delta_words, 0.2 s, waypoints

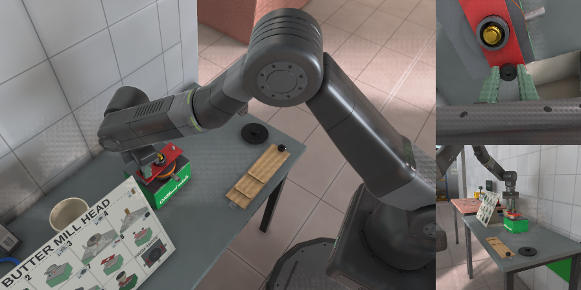R -172 720 488, 0 100 0, 60 0 -80, 23. Base. Camera 868, 2 78 62, 100 -3 0

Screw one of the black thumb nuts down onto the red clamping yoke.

R down 1 cw 48 close 4 B500500500
